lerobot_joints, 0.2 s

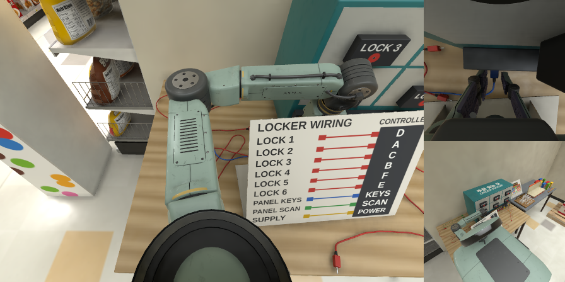R joints -14 90 84 109 -78 -98 -94, 645 -307 67, 24 1 -97, 1 -100 0, 28. Torso joints 605. Base. Head 0 53. Camera 230 0 566, 60 0 -80, 0 -100 0
{"j1.pos": -13.6, "j2.pos": 90.0, "j3.pos": 83.7, "j4.pos": 108.8, "j5.pos": -78.2, "j6.pos": -97.5, "j7.pos": -94.4, "grip.pos": 23, "t1.pos": 605.0, "forward.pos": 0.0, "left.pos": 0.0, "turn_left.pos": 0.0, "pan.pos": -0.1, "tilt.pos": 53.2}

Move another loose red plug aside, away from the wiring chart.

{"j1.pos": -13.5, "j2.pos": 90.6, "j3.pos": 82.5, "j4.pos": 109.4, "j5.pos": -79.3, "j6.pos": -98.5, "j7.pos": -95.0, "grip.pos": 23, "t1.pos": 605.1, "forward.pos": 0.0, "left.pos": 0.0, "turn_left.pos": 0.0, "pan.pos": -0.1, "tilt.pos": 53.2}
